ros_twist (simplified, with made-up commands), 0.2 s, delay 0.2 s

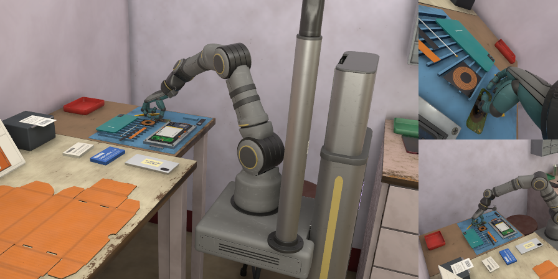R 514 -233 3, 3 3 -100, 100 2 3, 6, tips 15 26 91, 15 52 92, 6 37 62. Base. Camera -214 1134 581, 32 -86 -39, -93 -36 3

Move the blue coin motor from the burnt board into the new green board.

twist: {linear: {x: 0.000, y: 0.000, z: 0.000}, angular: {x: 0.00, y: 0.00, z: 0.00}}
gripper: {position: 0.003}
thumb: {thumb_x: -0.001, thumb_y: 0.016, thumb_z: 0.000}
index: {index_x: 0.004, index_y: -0.006, index_z: 0.000}
middle: {middle_x: 0.000, middle_y: 0.000, middle_z: 0.000}
cmd_vel: {linear: {x: 0.000, y: 0.000}, angular: {z: 0.00}}
